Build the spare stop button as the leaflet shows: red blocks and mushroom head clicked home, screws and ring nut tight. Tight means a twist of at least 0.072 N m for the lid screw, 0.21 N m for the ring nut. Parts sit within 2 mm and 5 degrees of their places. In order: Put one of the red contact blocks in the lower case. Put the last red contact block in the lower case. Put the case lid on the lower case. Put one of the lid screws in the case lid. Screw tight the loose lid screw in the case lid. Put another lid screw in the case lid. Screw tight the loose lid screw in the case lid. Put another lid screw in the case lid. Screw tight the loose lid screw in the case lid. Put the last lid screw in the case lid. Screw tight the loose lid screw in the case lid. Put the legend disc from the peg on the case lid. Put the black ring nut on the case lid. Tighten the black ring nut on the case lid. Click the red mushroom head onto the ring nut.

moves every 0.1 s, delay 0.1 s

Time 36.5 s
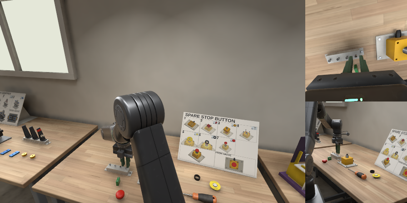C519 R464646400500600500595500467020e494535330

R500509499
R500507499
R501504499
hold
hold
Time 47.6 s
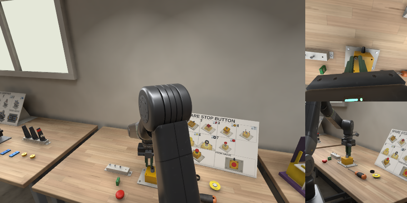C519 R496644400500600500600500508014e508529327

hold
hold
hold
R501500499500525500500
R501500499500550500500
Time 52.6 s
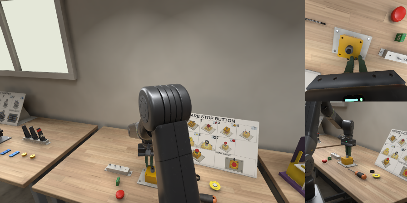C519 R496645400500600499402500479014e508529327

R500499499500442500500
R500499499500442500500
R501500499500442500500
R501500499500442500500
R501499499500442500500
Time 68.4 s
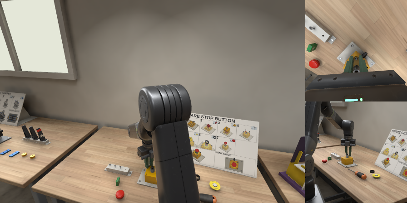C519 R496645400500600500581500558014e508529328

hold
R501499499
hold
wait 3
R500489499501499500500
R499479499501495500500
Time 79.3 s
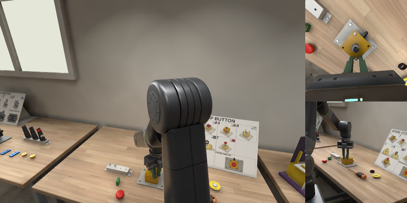C519 R505645384500600500583500555014e514524316

hold
hold
hold
R501498499500475500500
R501496499500450500500
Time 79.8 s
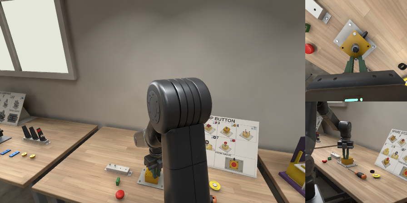C519 R506645384500600500574500568014e514524316

R500497499500442500500
R500499499500442500500
R501500499500442500500
R501500499500442500500
R501499499500442500500
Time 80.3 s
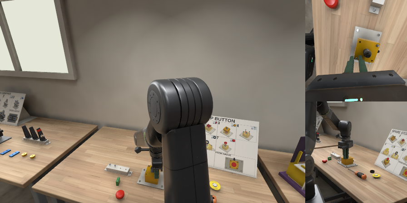C519 R506645384500600500482500598014e514523316

R500499499500442500500
R500499499500442500500
R500500499500441500500
R501500500500441500500
R501499500500442500500
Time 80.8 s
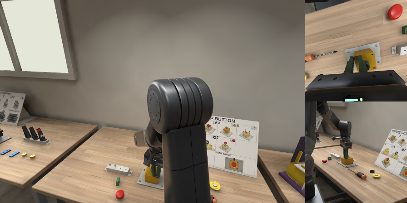C519 R506645384500600500401500515014e514523316

R501499499500442500500
R500500499500442500500
R500500499500442500500
R501499499500442500500
R501499499500442500500
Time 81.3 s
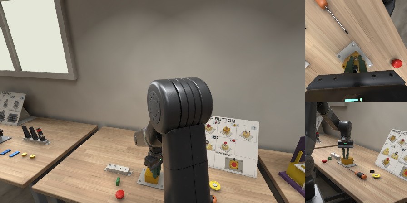C519 R506645384500600500434500425014e514523316

R501499499500442500500
R500500499500442500500
R500500499501442500500
R501499500501441500500
R501499499500441500500
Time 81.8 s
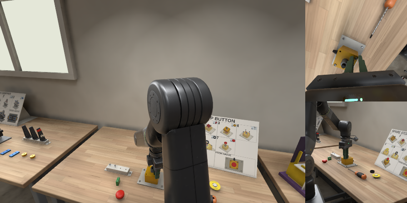C519 R506645384500600500539500408014e514523316

R501500499500442500500
R500500499500442500500
R500499500500442500500
R500499500500446500486
R501500499500467500500
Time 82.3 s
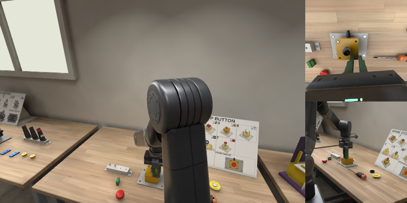C519 R506644384500600500600500495014e514523316

R501500499500489500500
R501499499
hold
hold
hold
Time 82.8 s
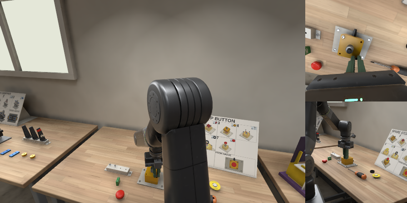C519 R506645384500600500599500514008e514524316

hold
R501499499500525500500
R501499499501550500500
R501499499501557500500
R501499499500558500500
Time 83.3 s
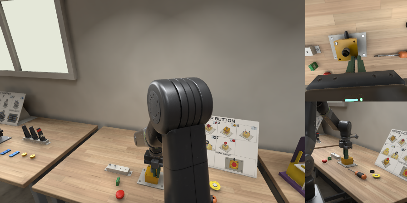C519 R506645384500600500594500466008e514523316

R501499499500558500500
R501499499500558500500
R501499499500558500500
R501499499500558500500
R501499499500558500500
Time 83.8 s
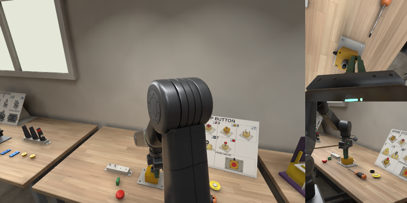C519 R506645384500600500511500401008e514523316

R501499499500559500500
R501499499500559500500
R501499499500558500500
R501499499500558500500
R501499499500558500500
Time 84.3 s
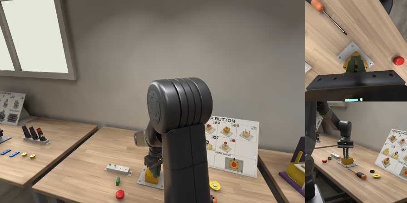C519 R506645384500600500415500448008e514523316

R501499499500558500500
R501499499500558500500
R501499499500558500500
R501499499500558500500
R501499499500558500500
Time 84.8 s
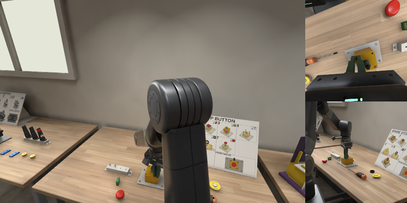C519 R506645384500600500422500563008e514524316

R500499499501559500500
R500499499501559500500
R501499499500558500500
R501499499500558500500
R501499499500558500500
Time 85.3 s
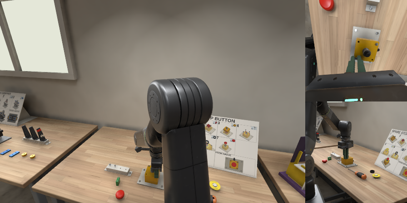C519 R506645384500600500523500597008e514523316

R501499499500558500500
R501499499500554500510
R500499499500533500507
R500499499500511500500
hold
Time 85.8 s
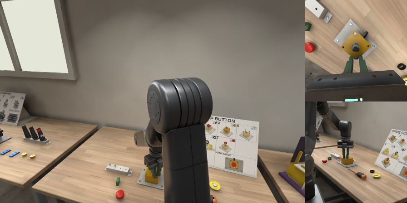C519 R506645384500600500583500555018e514524316

R501500499
hold
hold
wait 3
R500499500501475500500
R500499500501450500500
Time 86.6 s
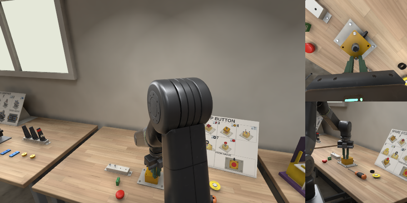C519 R506645384500600500580500560015e514523316

R501499499500443500500
R501500499500442500500
R501500499500442500500
R500499499500442500500
R500499499500442500500
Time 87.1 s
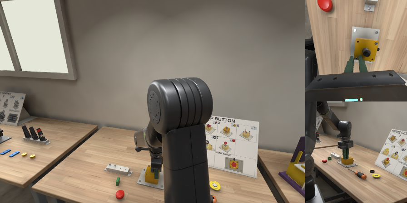C519 R506645384500600500493500600015e514523316

R501499499500442500500
R501500499500442500500
R500500500500442500500
R500499500500442500500
R501499499500441500500
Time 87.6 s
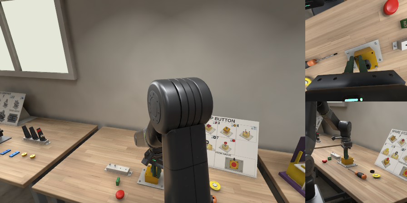C519 R506645384500600500407500537015e514523316

R501499499500441500500
R501500499500442500500
R500500499500442500500
R500500499500442500500
R501499499500442500500
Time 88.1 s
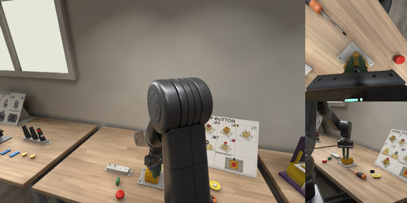C519 R506645384500600500426499432015e514524316

R501499499500442500500
R501499500501442500500
R500500500501442500500
R500500499500442500500
R501499499500442500500
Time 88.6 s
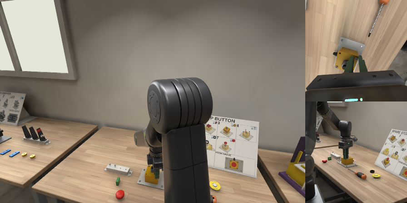C519 R506645384500600500529500404015e514524316

R501499499500442500500
R501499499500441500500
R500500499501441500500
R500500499501446500486
R501499499500467500500
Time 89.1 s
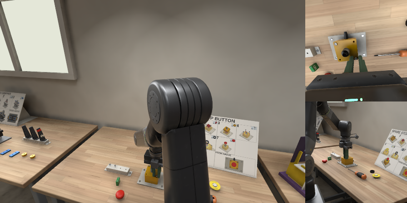C519 R506645384500600500599500485015e514523316

R501499500500489500500
hold
hold
hold
R500500500500525500500
R500500500500550500500
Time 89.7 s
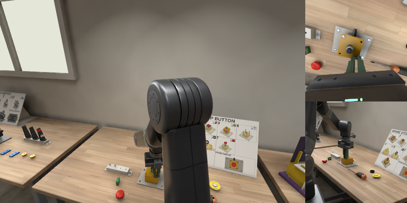C519 R506645384500600500600500509008e514523316

R501500500500558500500
R501500500500559500500
R501500500500559500500
R501500500501558500500
R501500499501558500500
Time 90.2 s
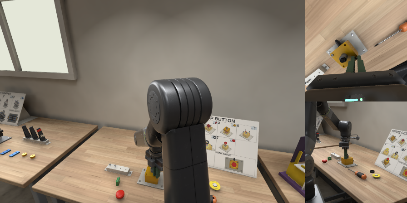C519 R506645384500600500562500422008e514524316

R501500499500559500500
R501500499499559500500
R501500499500558500500
R501500499500558500500
R501499499500558500500
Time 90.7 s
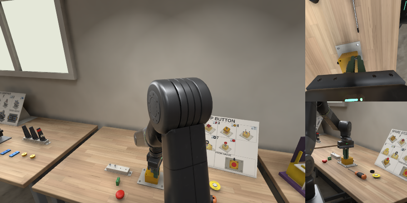C519 R506645384500600500456500410008e514523316

R501500499500558500500
R501500499500559500500
R501500499500559500500
R501500499500558500500
R500500499500558501500
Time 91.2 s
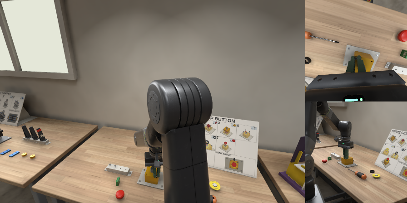C519 R506645384500600500401500512008e514524316

R500500499500558501500
R500500499500558500500
R500500499500558500500
R500500499500558500500
R500499499500558500500
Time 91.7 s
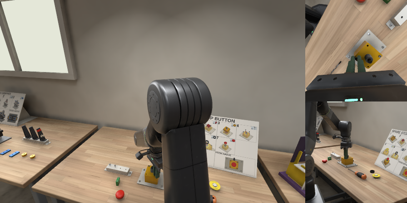C519 R506645384500600500468500595008e514524316

R500500499500558500500
R500500499501559500500
R500500499501559500500
R500499499500554501510
R500499499500533501506
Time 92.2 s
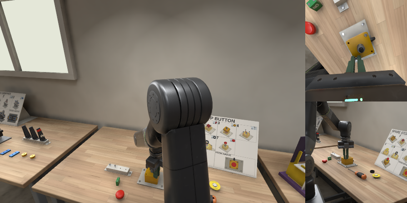C519 R506645384500600500563500577008e514524316

R500499500500511500500
hold
R501500499
hold
hold
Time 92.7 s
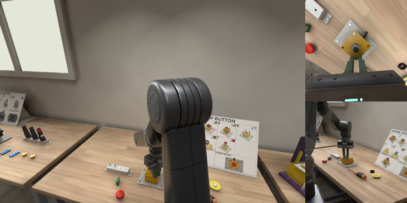C519 R506645384500600500583500555014e514524316

hold
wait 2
R500499500501475500500
R500499500501450500500
R500499499500443500500
R501500499500442500500
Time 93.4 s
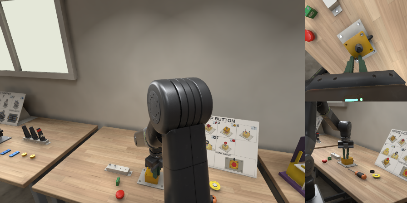C519 R506645384500600501557500582014e514523316

R501500499500442500500
R501499499500442500500
R500499499500442500500
R500500499500442500500
R501500499500441500500
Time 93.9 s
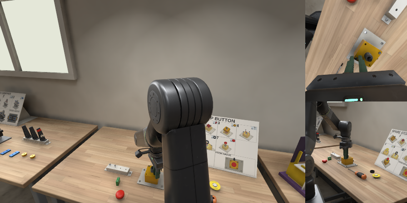C519 R506645384500600500451500587014e514523316

R501499499500441500500
R501499499500442500500
R500499500500442500500
R500500500500442500500
R501500499500442500500
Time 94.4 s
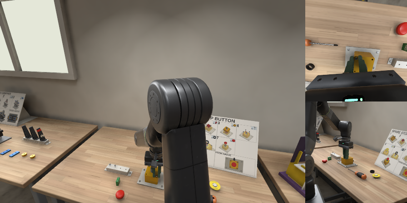C519 R506645384500600500400500493014e514524316

R501500499500442500500
R501499499500442500500
R500499499500442500500
R500499499501442500500
R501500499501441500500
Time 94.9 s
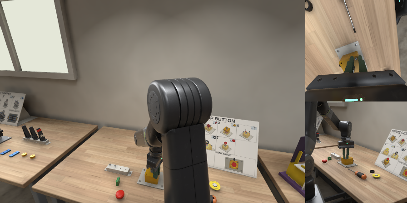C519 R506645384500600499463499407014e514524316

R501500499500441500500
R500499500500442500500
R500499500500442500500
R501499499500442500500
R501500499500442500500
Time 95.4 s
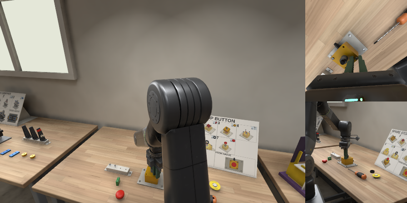C519 R506645384500600500568500427014e514524316

R501500499501442500500
R500500499500446500486
R500499499500467500500
R501499500500489501500
R501499499
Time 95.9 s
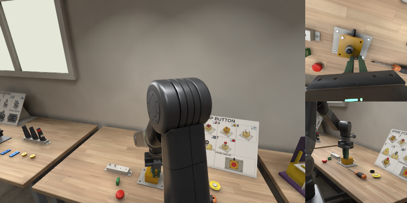C519 R506645384501600500599499513014e514524316

R501499499500500500500
hold
hold
hold
R501500499500525500500
R501500499500550500500
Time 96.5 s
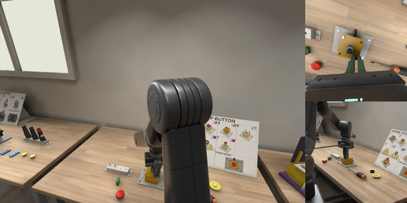C519 R506645384500600500600500509008e514524316

R500500499500558500500
R500500499500558500500
R500500499500558500500
R500500499500558500500
R500500499500558500500
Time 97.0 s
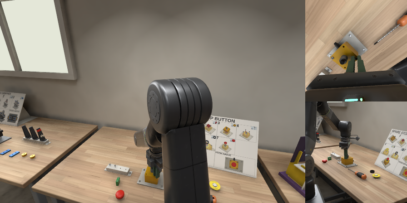C519 R506645384500600500552500415008e514524316

R500500499500558500500
R500500499500558500500
R500500499500558500500
R500500499500558500500
R500500499500558500500
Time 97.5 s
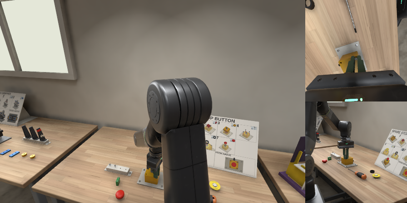C519 R506645384501600500446500416008e514524316

R500500499500559501500
R500500500500559501500
R500500500500558500500
R500500500500558500500
R500500500501558500500
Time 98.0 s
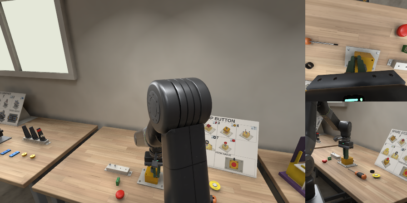C519 R506645384500600499403500523008e514524316

R500500500501558500500
R501500500500558500500
R501500500500558501500
R501500500501558500500
R501500499500558500500
